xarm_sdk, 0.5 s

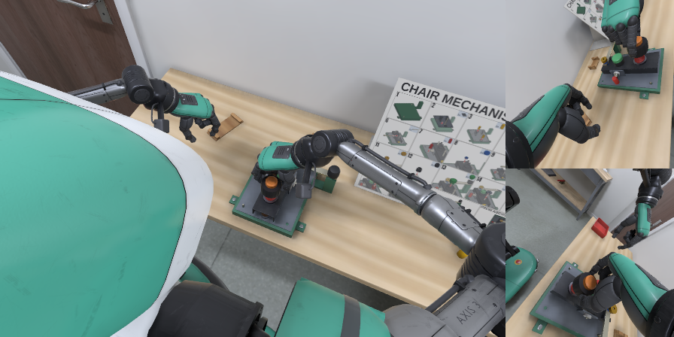R 406 -29 946, 1 1 -100, -3 100 1, 27, tips 15 18 125, 14 75 126, 6 45 63, -10 43 56, -22 42 51. L 456 179 962, 0 -1 -100, -71 70 0, 21, tips 15 -21 124, 15 -72 125, 6 -44 75, -10 -40 66, -21 -39 60. Base. Camera 9 -166 1664, 49 23 -84, 41 -91 -1
right.set_servo_cartesian([406.4, -28.7, 945.8, 179.6, 0.4, -178.6])
right.set_gripper_position(241)
right.move_thumb(15.2, 18.0, 124.7)
right.move_index(14.2, 75.4, 125.6)
right.move_middle(6.0, 45.2, 62.7)
right.move_ring(-10.0, 43.1, 55.5)
right.move_little(-22.0, 42.2, 50.6)
left.set_servo_cartesian([456.2, 179.0, 961.8, -179.8, -0.2, -134.5])
left.set_gripper_position(190)
left.move_thumb(15.1, -21.3, 124.2)
left.move_index(15.2, -71.8, 125.1)
left.move_middle(6.3, -43.6, 74.7)
left.move_ring(-9.8, -39.8, 66.3)
left.move_little(-21.4, -39.5, 60.0)
base.move(0.0, 0.0, 0.0)

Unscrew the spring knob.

right.set_servo_cartesian([407.9, -27.0, 945.2, 180.0, 0.3, -122.8])
right.set_gripper_position(105)
right.move_thumb(13.3, 33.1, 121.7)
right.move_index(17.7, 55.6, 121.3)
right.move_middle(6.0, 45.2, 62.6)
right.move_ring(-10.1, 43.4, 55.4)
right.move_little(-21.6, 42.2, 50.5)
left.set_servo_cartesian([456.1, 178.7, 961.8, -179.8, -0.2, -134.5])
left.set_gripper_position(192)
left.move_thumb(15.3, -21.2, 124.0)
left.move_index(15.1, -72.1, 125.2)
left.move_middle(6.2, -43.6, 74.8)
left.move_ring(-9.9, -40.3, 65.6)
left.move_little(-20.9, -39.2, 59.2)
base.move(0.1, 0.0, 0.0)
